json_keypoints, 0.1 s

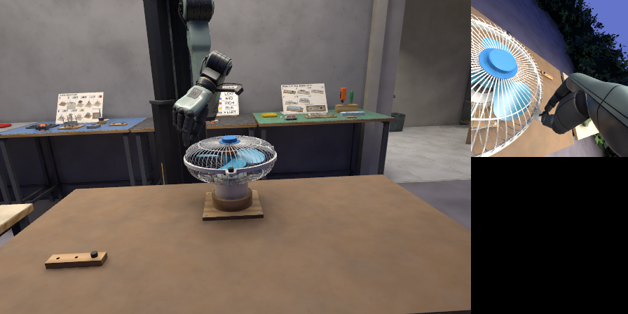R 350 -264 197, -24 -12 -96, 32 -95 4, 1, tips 20 42 148, 22 69 150, 8 54 75, -14 52 68. Base. Camera 1068 -725 390, -71 64 -29, 68 73 -4
{"arm": {"points": [378.7, -249.5, 312.9, 346.9, -254.4, 196.8, 353.5, -273.8, 197.6], "thumb": [20.2, 41.8, 147.8], "index": [22.2, 68.9, 150.0], "middle": [8.5, 53.9, 75.5], "ring": [-13.6, 51.7, 67.6]}, "base": [0.0, 0.0, 0.000]}

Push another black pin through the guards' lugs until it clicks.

{"arm": {"points": [378.7, -249.5, 305.7, 347.1, -254.7, 189.6, 353.6, -273.6, 190.4], "thumb": [21.8, 55.8, 143.5], "index": [24.1, 54.5, 144.7], "middle": [8.4, 53.4, 76.2], "ring": [-13.5, 51.8, 67.7]}, "base": [0.1, 0.0, 0.000]}
